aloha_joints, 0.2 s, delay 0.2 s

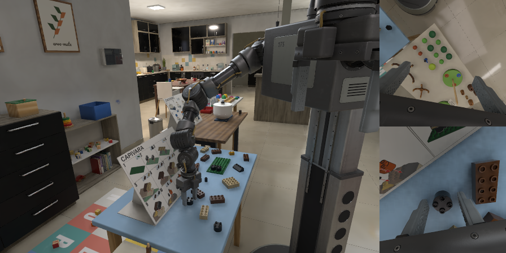R joints 61 11 -111 65 -54 -16 26, 482 -136 19, 0 0 -100, -88 -48 0, 51. L joints -19 136 21 121 -60 33 147, 410 419 536, 0 0 -100, 0 100 0, 110. Torso joints 889. Base. Camera 690 667 619, -25 -92 -30, -96 27 -3
[-0.335, 2.379, 0.359, 2.111, -1.048, 0.577, 2.558, 1.00, 1.060, 0.195, -1.931, 1.136, -0.949, -0.271, 0.450, 0.46, 0.889, 0.000, 0.000, 0.000]

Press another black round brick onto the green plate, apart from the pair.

[-0.335, 2.379, 0.359, 2.111, -1.049, 0.577, 2.558, 1.00, 1.061, 0.195, -1.930, 1.136, -0.951, -0.271, 0.451, 0.07, 0.889, 0.000, 0.000, 0.000]
